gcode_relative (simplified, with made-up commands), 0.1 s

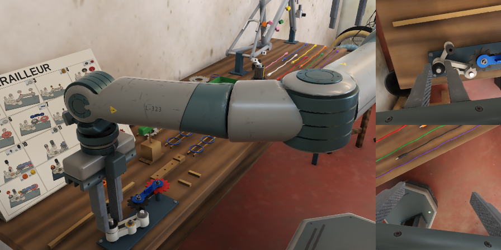R 326 -500 1009, 0 0 -100, -56 -83 0, 128. L 455 780 841, 0 0 -100, 0 -100 0, 25. Base. Camera 36 1135 1323, 49 -74 -46, -83 -55 0

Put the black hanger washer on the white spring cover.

T2 G91 G1 X0.0 Y0.0 Z0.0 A0.0 B0.0 C0.0 S31.5
